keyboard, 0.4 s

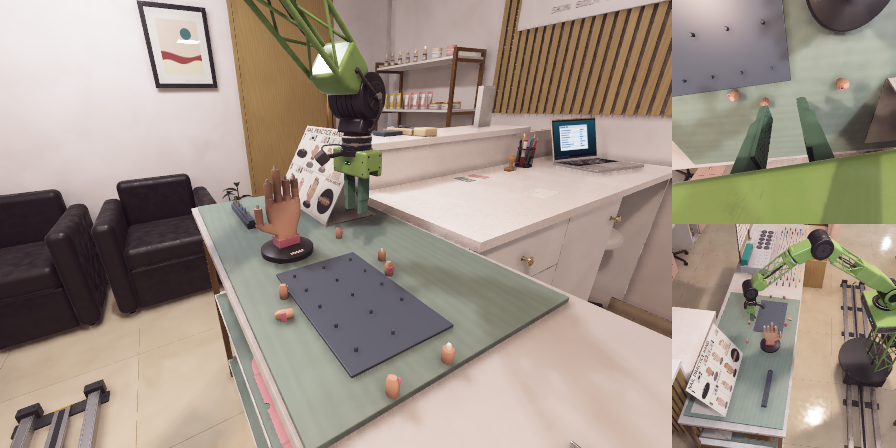R 41 233 659, -1 100 0, -59 0 81, 33. Base. Camera 362, -1 37 93, 100 3 0

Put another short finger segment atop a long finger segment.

> d46 f52 s17
